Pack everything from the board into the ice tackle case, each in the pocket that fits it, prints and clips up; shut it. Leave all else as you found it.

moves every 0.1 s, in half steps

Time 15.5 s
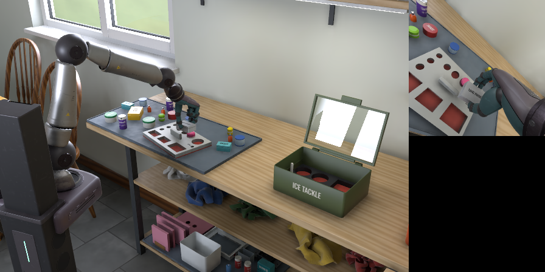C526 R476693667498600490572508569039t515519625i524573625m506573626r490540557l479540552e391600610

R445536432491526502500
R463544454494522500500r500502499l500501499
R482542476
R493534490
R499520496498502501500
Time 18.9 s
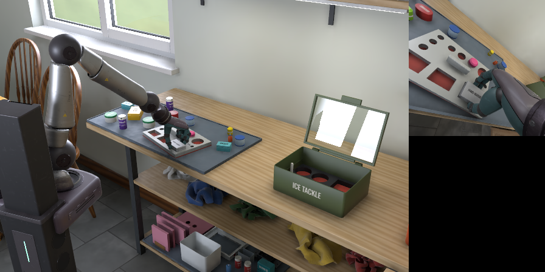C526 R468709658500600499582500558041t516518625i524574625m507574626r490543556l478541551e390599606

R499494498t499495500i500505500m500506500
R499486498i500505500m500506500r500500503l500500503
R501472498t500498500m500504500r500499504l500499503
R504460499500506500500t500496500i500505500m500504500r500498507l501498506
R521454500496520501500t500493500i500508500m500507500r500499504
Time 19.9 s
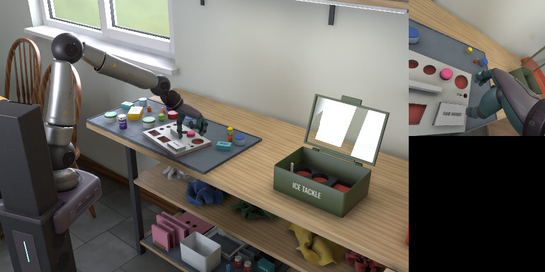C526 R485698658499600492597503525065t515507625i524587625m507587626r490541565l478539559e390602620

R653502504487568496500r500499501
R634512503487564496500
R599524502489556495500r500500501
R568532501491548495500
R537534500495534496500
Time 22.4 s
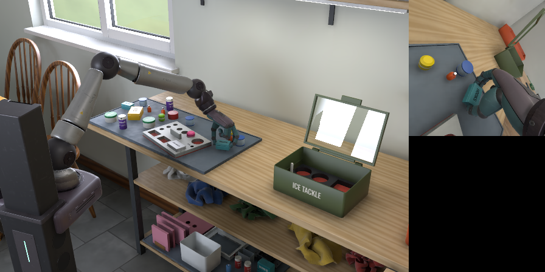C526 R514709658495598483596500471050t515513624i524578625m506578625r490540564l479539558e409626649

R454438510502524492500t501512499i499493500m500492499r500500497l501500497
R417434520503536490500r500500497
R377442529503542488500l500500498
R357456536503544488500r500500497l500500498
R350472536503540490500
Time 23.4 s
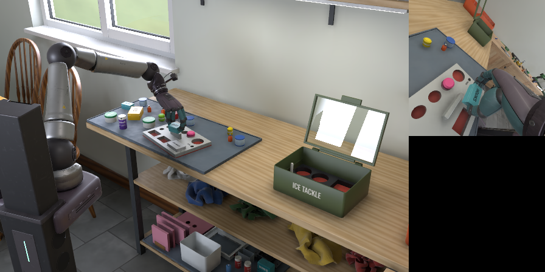C526 R464696672502599489570491429049t515513625i524577626m507577626r490541557l478541552e372617651

R407522521502532492500
R434530512502530494500r500502499
R463532506501520496500
R483528501
R496518499
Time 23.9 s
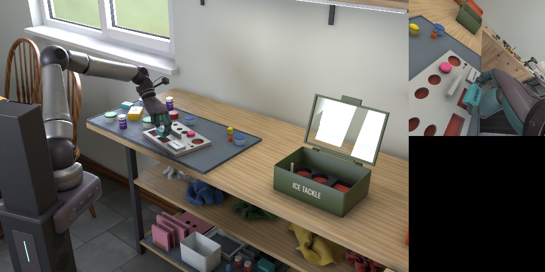C526 R453702674504599489557489419049t515513625i524577626m507577626r490543556l478541551e365620654

hold
R501502498
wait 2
R502508501499498502500
R504518501
R504520501
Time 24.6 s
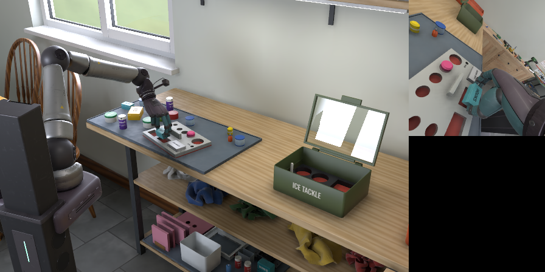C526 R453704675504599489558489419049t515513625i524577626m507577626r490543556l478541551e365621655

R502516499
R496510499
R492508498499500502500
R496510499502500509500
R502512499501500519500
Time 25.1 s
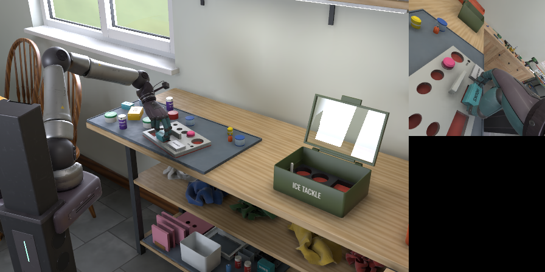C526 R453706675503599489558489419049t515513625i524577626m507577626r490543556l478541551e365622656

R511512497500500527500
R515510498501500532500
R511506497502500523500
hold
hold
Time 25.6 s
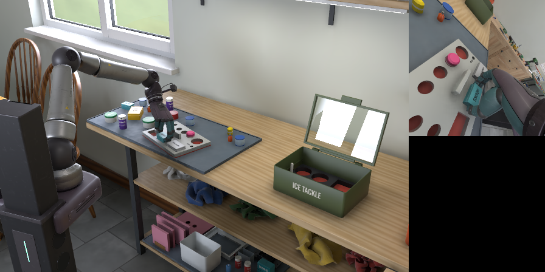C526 R454708675486598490559500419049t515513625i523577626m507577626r490543556l478541551e374622657

R501500498
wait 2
R501502498t500506499i500497499m500497499
Rt501500500i501500500m500499500
Rt500498500i500502500m500502500
R501500498t500496500i500505500m500505500
R501496498t500495500i500509500m500508500r500499502l500499501
R501488498t500501500i500501500m500495500r500497510l501498509
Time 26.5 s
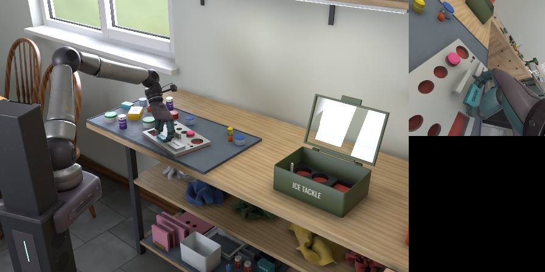C526 R454708675485598490559500419058t515508624i523581625m507582626r490543556l478541551e374622657

R501470498500498500500t500507500i500495500m500495499l501498508
R498454506502494499500t500513500i500490500m500492499r500499505l501499504
R493446538505488497500t499505500i500496500m500497500r500500503l500500502
R488448578506480493500t500504500i500497500r500500501
R481460624509474492500
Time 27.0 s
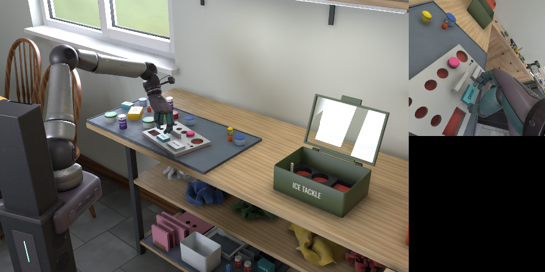C526 R453700680487599491563501423043t515516625i524575625m507575625r490540566l479539559e373620655

R477474654509472490500t500506499i500496499m500498499r500500499l500500499
R475486668509474490500t500501500i500499500m500499500r500500501l501500500
R474494669509476492500t500505499i500497499m500497499r500500499l500500499
R475504657510476493500t500499500i500501500m500501500r500500501l500500501
R477512639510476493500i500501500m500501500
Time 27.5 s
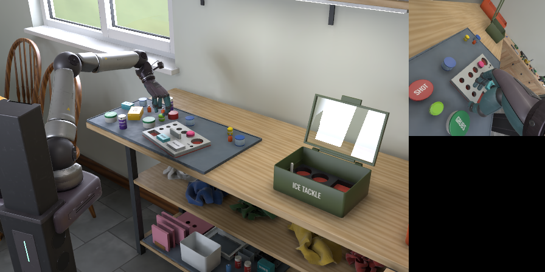C526 R449697714495600495577500436036t515521624i523572625m507572625r490540565l479539559e373630664

R484524608510476493500
R488532578508480494500
R494534544507486496500
R496530520505492497500
hold
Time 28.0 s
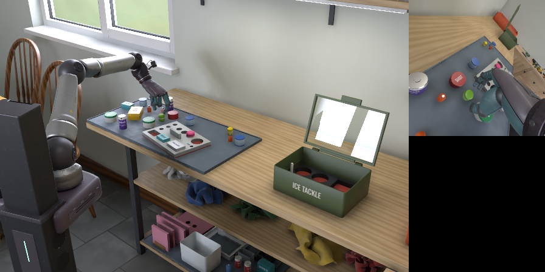C526 R447702730500600499584500446039t515519624i524573625m507574625r490540566l478539560e373638669

hold
R503502497
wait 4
R501498496
R503498497
hold
hold
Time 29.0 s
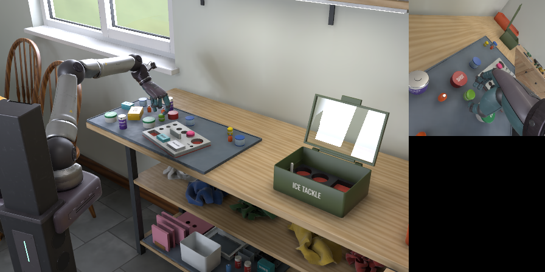C526 R447704730500600500585500447039t515519624i524573625m507574625r490540566l478539560e373638669

R503516497t500503500i500499500m500499500
R506530495t500506500i500498500m500498500r500500497l501500498
R506536495t500501500i500500501m500499500r500500499l501500500
R503528497t500505500i500498500m500497500r500500499l500500499
R501516496i500495500m500496500r500500502l500500501
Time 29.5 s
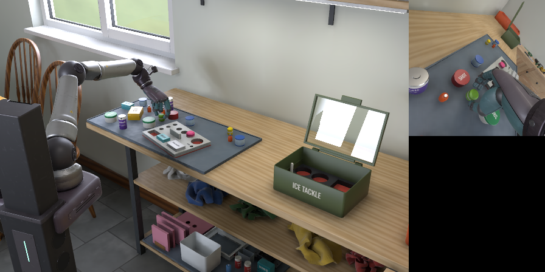C526 R447709730500600500585500447035t515523624i524573626m507572625r490540565l479539559e373640670

R501508498m500495500r500500501
R501504498t500503500i500495500m500495500
Rt500503500i500495500m500495500
Rt500503500i500495500m500495500
R501496496t500498500i501500500m500495500
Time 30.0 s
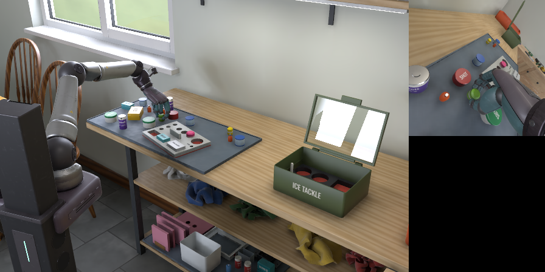C526 R447710730500600500585500447023t515527624i524566626m507565625r490540566l479539559e373640671

R501494496i500501500m500498500
R501488496t500505499i499497499
R501476496500496500500t500508498r500500497l500500498
R507462490500488500500t500507499m500500499
R522452469500474500500t500504499r500500497l501500497
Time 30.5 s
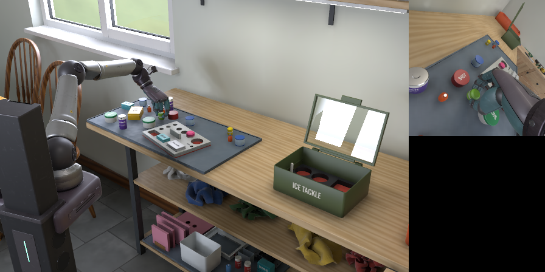C526 R448707730500600500586500449022t515528624i523565625m507564626r490540564l479539558e373639670

R537450442500462500500m500498499r500500497
R553456417500454500500t501505499l500501498
R561464405500454500500r500501498l500501498
R561474405500458500500t501506499i500496499r500501498
R560480409500464500500t501507499m500497499r500501498l500501498
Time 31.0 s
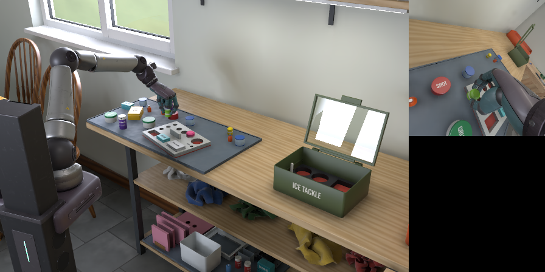C526 R458699715500600500597500475022t515528624i524565625m507564625r490541561l479540555e372622657

R563486406500464500500r500501498
R566490400500460500500r500501498l500501498
R566496400500456500500
R557504410501456498500
R543516431501460498500
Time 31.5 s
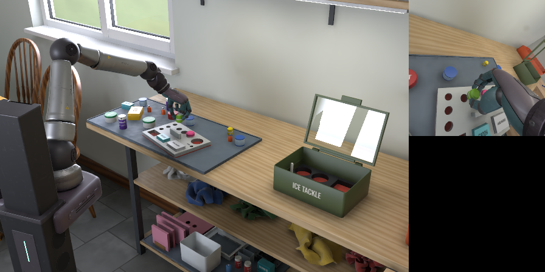C526 R470698696499600499600501504021t515528624i524565625m507564625r490542558l478541553e379610642

R528526452501466498500
R515530475500478500500
R508526488
R501516496
hold
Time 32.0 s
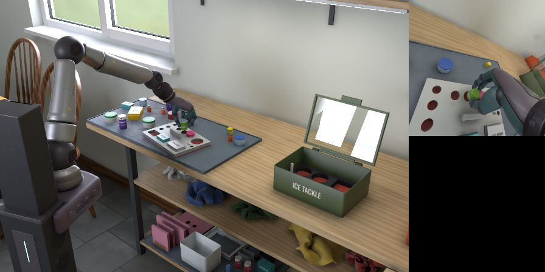C526 R474703690500600499598500520021t515528624i524565625m507564625r490542558l478541553e384608638

hold
R501500498
hold
hold
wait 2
R498498499
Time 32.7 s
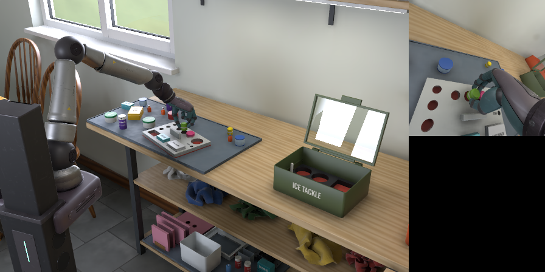C526 R474703690500600499598500520021t515528624i524565625m507564625r490542558l478541553e384608638

hold
hold
hold
R499506498502498501500
R499514498
R499522498
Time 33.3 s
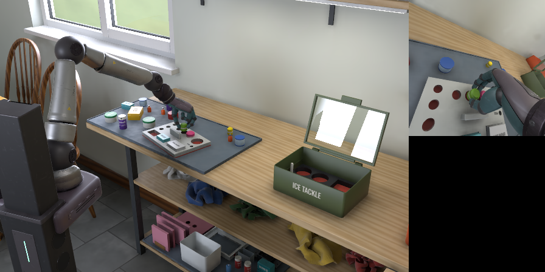C526 R474705690500600500598500520021t515528624i524565625m507564625r490542558l478541553e384609638

R501522498
R500520500
R501516498
hold
hold
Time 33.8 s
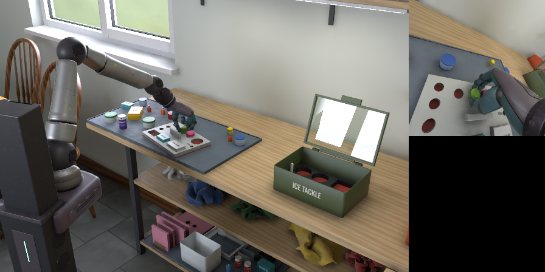C526 R474708690500600500598500520021t515528624i524565625m507564625r490542558l478541553e385610640

hold
hold
R498500499t500503499i500498499m500499499
R498502499t499500500i500499500m500499500
R499500498t500498500i500502500m500502500
R501498498t500496500i500504500m500504500
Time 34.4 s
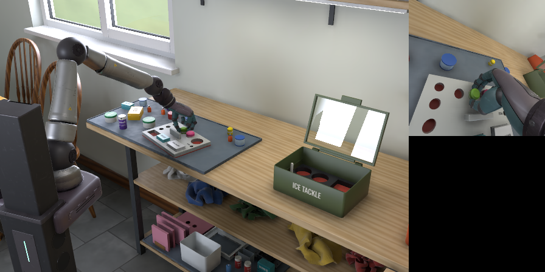C526 R474709690500600500598500521024t515526624i524566625m507565625r490542558l478541553e385610640

R501492498t501495500i500505500m500505500
R501486498t500499500i500501500m500502500r500500501l500500501
R501472498t500498500i500502500m500503500r500500503l500499504
R505458497r500500504l500499503
R532450499501496498500r499500504l500500503
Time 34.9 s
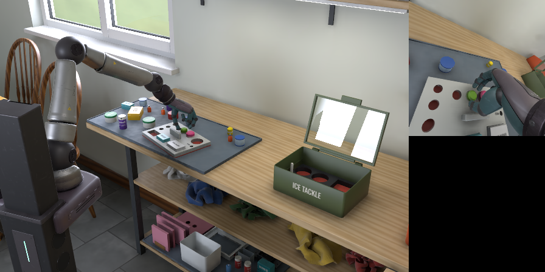C526 R474704690500600500598500521032t515523624i524570625m507570625r490542561l478540556e384609638

R565448500501494498500m500501500l500500502
R606458499500492500500r500500502
R635470501500492500500r500500502
R652484500500492500500l500500501
R654496501500492500500r500499501
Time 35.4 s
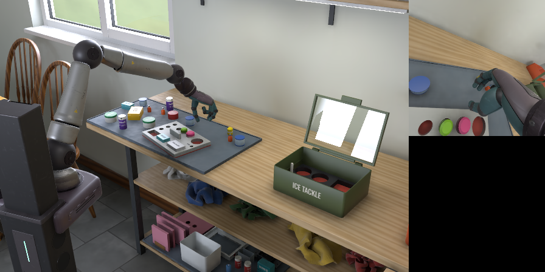C526 R498697691500600499597500526033t515522624i524571625m507571625r490542564l478540558e399612638

R642506499r500499501
R621514498502494501500l501499501
R592526499502494501500r500499501
R565532500501494498500
R535534500501496498500l500499501
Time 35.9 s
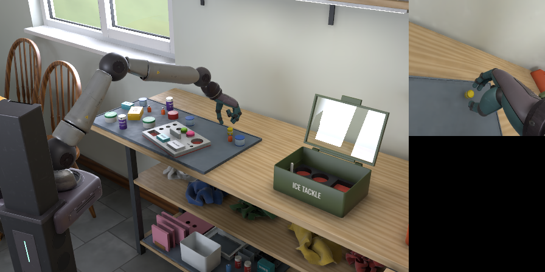C526 R519701691499600499595501530033t515522624i524571625m507571625r490540566l479539559e419624640

R515528500
hold
hold
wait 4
R496498499
hold
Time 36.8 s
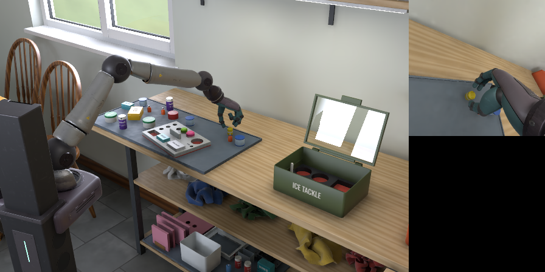C526 R521704691500600500595500531033t515522624i524571625m507571625r490540566l478539560e421626640

hold
hold
R501516496t500501500i499500500
R501530496t500504500i499497500m500497500
R501536496i499498500m499498500l501500499
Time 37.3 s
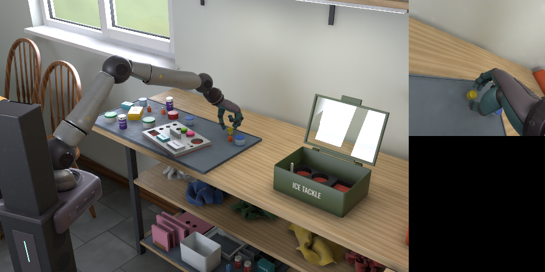C526 R521708691500600500595500531030t515524624i523569625m507570625r490540566l478539560e421626640

R501528498t500504500i500496500m500496500l501500500
R501516498t500504500i500496500m500495500
R499510498t500504500i500496500
Rt500504500i500495500m500495500
R499502498t500504500i500495500m500495500
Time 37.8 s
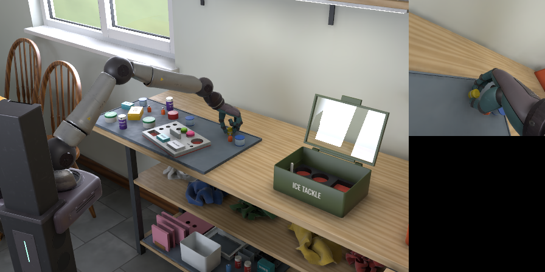C526 R521711690500600500595500531019t515530624i523564625m507564625r490540566l479539560e422628641

R498498499t500504500i500495500m500495500
R498496499t500501500i500499500m499500500
R498492499t500505498i500498499m499499499r500500499l500501499
R498486499t501507498m500498499r500500497l500500497
R494472498t501508498i499496499m500496499
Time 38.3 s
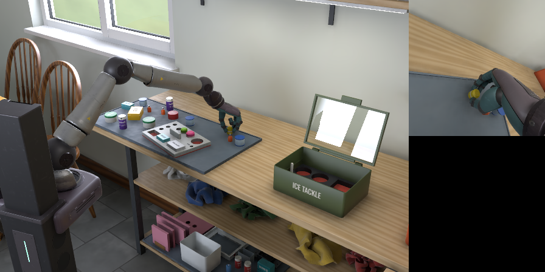C526 R521710691500600500595500531016t515531624i524563625m506562625r490540564l479539558e422628641

R482458499i499495499r500500497l501500497
R446448505r500500497l501501498
R405446512l501501498
R366454518r500500497l500501498
R344462520
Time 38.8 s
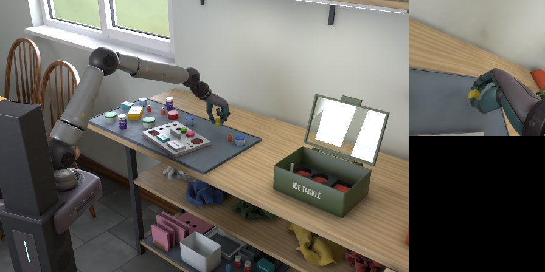C526 R509701692500600500595500531016t515531624i524562626m506561625r490540561l479540555e411619640

R338474520
R340482520r500501499l500501499
R351492518
R368500516499502502500
R397516512r500501499
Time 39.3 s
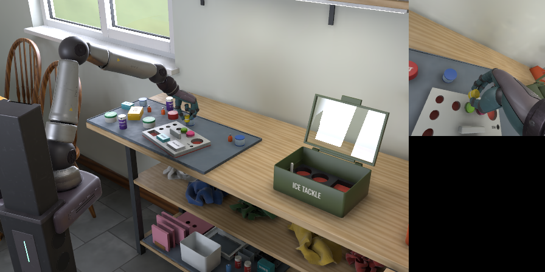C526 R477698697501600500595499530016t515531624i524562626m506561625r490541559l479541553e388608637

R427528508
R457532504
R481528501
R494518498
hold
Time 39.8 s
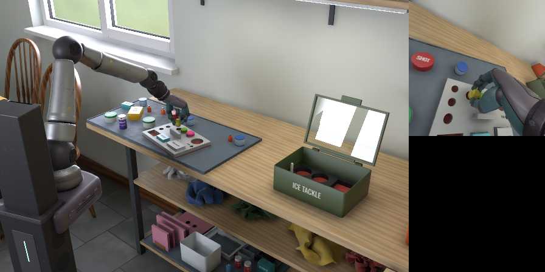C526 R468703698500600500595500530016t515531624i524562626m506561625r490542558l479541553e382608638

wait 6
R501500498
hold
hold
R504508499
R506516500
R506522500
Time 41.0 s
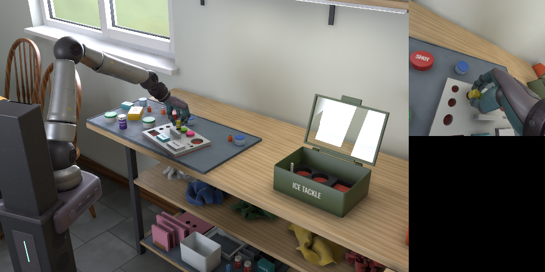C526 R468705698500600500595500530016t515531624i524562626m506561625r490542558l479541553e383609639

R502522499502498499500
R501518496
R499516496
R501510498500500500500
hold
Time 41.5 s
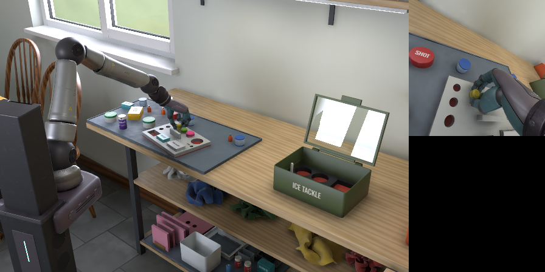C526 R468709698500600500595500530016t515531624i524562626m506561625r490542558l479541553e384610641

hold
hold
Rt500505499i499497499
R499500498t500502500i500499500m500499500
Rt500499500i500501500m500501500
R499498498t500497500i500503500m500504500
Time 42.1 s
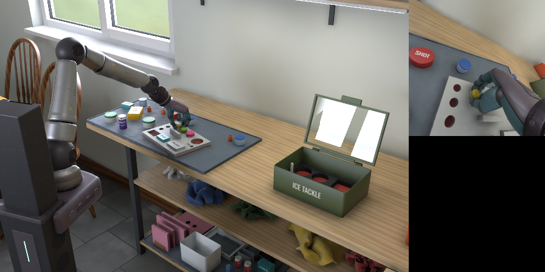C526 R468709698500600500595500530017t515530625i524563626m506562626r490542558l479541553e384610641

R501494498t500495500i500505500m500505500
R501486498t500494500i500506500m500507500r500499503l500499502
R501472498t500497500i500504500m500504500r500498503l500498503
R500458500t500497500i500504500m500505500r500499506l500499502
R496452513t500486500i500514500m500514500l500500502
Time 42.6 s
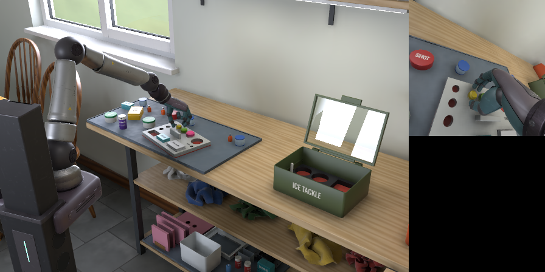C526 R468705698500600500595500530029t515524624i524569626m506569626r490540562l478540555e383609639

R491454533t500485500i500515500m500515500l500500502
R484460564r500500502
R477470593l500500502
R469480622
R465490638l501500502
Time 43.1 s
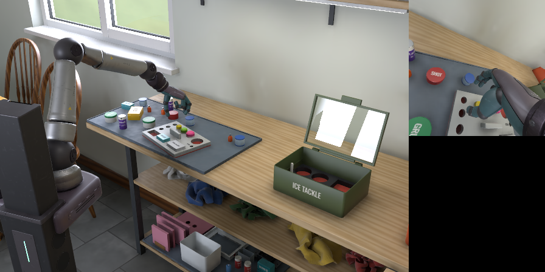C526 R465698712500600500595500530059t515510624i524584626m506584626r490540565l478540558e382612643

R466500634r500500501
R471510616500500500500
R479522588
R482532561
R490534535
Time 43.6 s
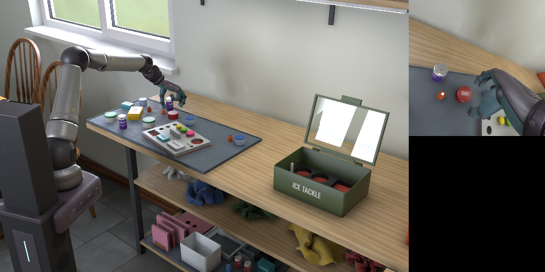C526 R460700735500600500595500530059t515509624i524584626m506584626r490540566l479540559e382623657

R496530515
R499518502
hold
hold
hold
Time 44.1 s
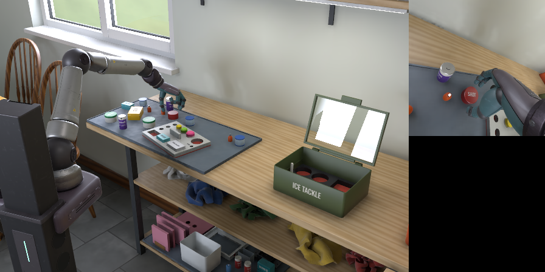C526 R459704737500600500595500530059t515509624i524584626m506584626r490540566l479540559e382625659

R503516497t500501500m500499500
R505532497t501506500i500498500m500497499r500500499l500500499
R505538497t500504500i500496500m500496500r499500500l500499500
R502530499t500504500i500498500m500498500r500500499
R501516498t500503500i500496500m500496500r499500500
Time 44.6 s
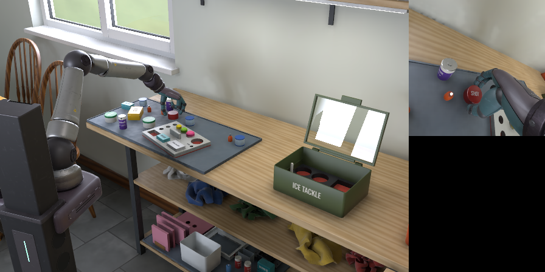C526 R460710737500600500595500530052t515513624i524581626m506581625r490540566l479539559e382627661

Rt500504500i500495500m500495500
R501504498t500504500m500495500
R501502498t500504500i500495500m500495500
R501500498t500504500i500494500m500495500r501500500
R501496498t500499500i500499500m500499500
R501492498t500505499i500497499m500498499
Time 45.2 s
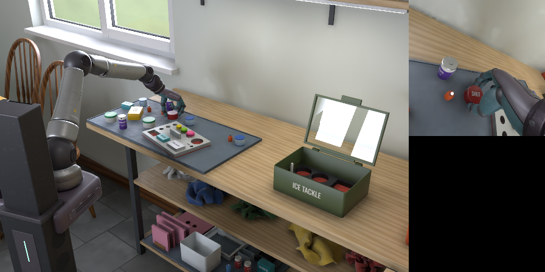C526 R460711737500600500595500530043t515517625i524575626m506575626r490540566l479539559e382627661

R501486498t501512498i499495499m500496499r500500497l501501498
R502468492498500499500t501516497i499493498m500494498
R506448481l501500497
R522432446495500496500t501515498i499492499m500492498r500500497l500500497
R538426405493500494500
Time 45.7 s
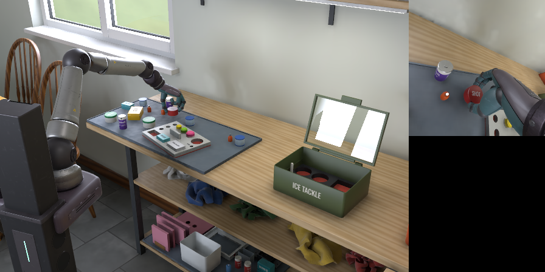C526 R460704735501600499595500530041t515519624i524575625m506574625r490540563l479539556e382624658

R553436366491500493500r500500497l500500498
R561450345491500493500t501515497m500493498r500500497l500501498
R566466336491500495500
R567476332489500495500r500501497l500501498
R567484332490500493500
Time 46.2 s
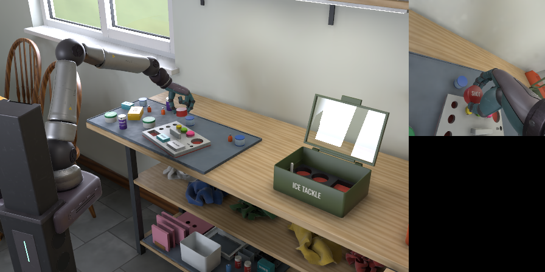C526 R473694705505600493595497531040t515519624i524575626m506574625r491540559l479540553e383611642

R565490333490500493500
R559502346491502493500r499501499l500501498
R552514363491502495500
R540532397493502496500
R527544429493500496500r500502499
